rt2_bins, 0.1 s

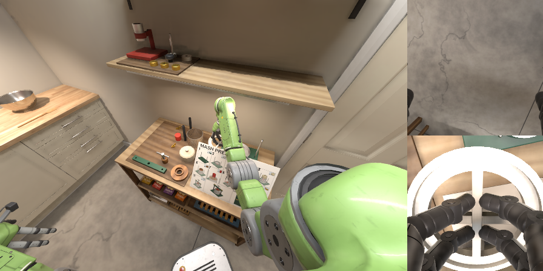R 570 -308 1073, 1 0 -100, -81 -59 0, 3, tips 18 -7 146, 18 12 146, -18 11 146, -18 -8 146. L 421 539 1076, 27 6 -96, -49 -85 -19, 126, tips 18 74 147, 18 -74 147, -18 -74 147, -18 74 147. Base. Head -21 46. Camera 109 -28 1679, 65 -25 -72, -36 -93 0

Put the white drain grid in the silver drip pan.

0 128 120 124 128 129 131 255 128 128 128 128 128 128 128 128 128 128 128 128 128 128 128 128 128 128 0 128 128 128 128 128 128 128 128 128 128 128 128 128 128 128 128 128
